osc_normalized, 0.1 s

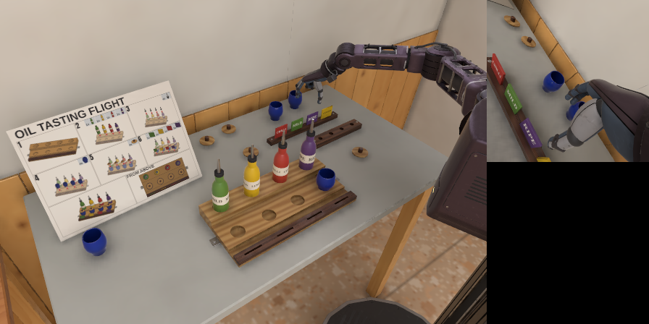R 591 -363 101, 0 0 -100, 100 3 0, 66, tips 12 0 104, 20 79 105, 5 78 105, -8 34 56, -18 33 50. Base. Camera 151 669 766, 43 -61 -66, -82 -57 0

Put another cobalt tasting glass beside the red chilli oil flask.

[0.004, 0.000, -0.002, 0.000, 0.000, 0.000, -0.66, 0.000, 0.000, 0.000, 0.000, 0.000, 0.000, 0.000, 0.000, 0.000, 0.000, 0.000, 0.000, 0.000, 0.000, 0.000, 0.017, -0.064, 0.035]
